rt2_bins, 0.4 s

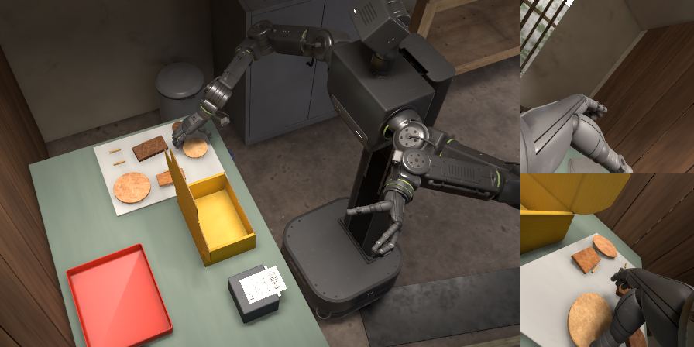R 516 -311 61, 3 3 -100, 100 -7 3, 81, tips 13 -21 98, 18 100 98, 3 100 99, -11 100 96, -23 97 79. L 425 427 549, 99 -6 -11, -6 -100 -6, 81, tips 13 10 103, 18 -89 104, 3 -90 105, -11 -90 102, -24 -88 86. Base. Camera 901 820 1547, -29 -50 -82, -89 46 3

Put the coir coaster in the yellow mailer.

0 128 127 116 128 128 129 0 128 128 128 128 128 128 128 128 128 128 128 128 128 128 128 128 128 128 128 128 128 0 128 128 128 128 128 128 128 128 128 128 128 128 128 128 128 128 128 128
